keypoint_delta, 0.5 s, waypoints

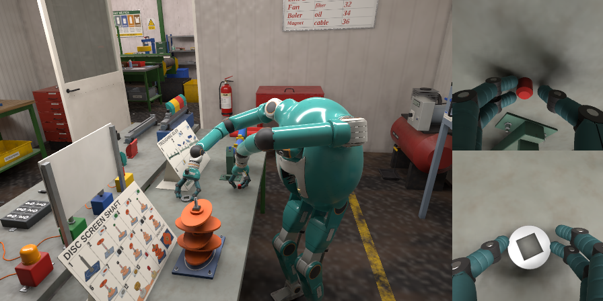R -227 780 1296, -23 80 -55, -96 -9 26, 54, tips 0 -32 145, 12 43 147, -12 35 147. L 40 780 1396, -9 96 27, -95 0 -31, 25, tips 0 21 144, 12 -20 145, -12 -22 146. Base. Camera 1580, -1 38 92, 100 4 0

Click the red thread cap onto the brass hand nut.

R500503500488498504517502496t500505499i500500500m500488498 L500500500508501503493501498t500494501i500504501m500506500 B500500500
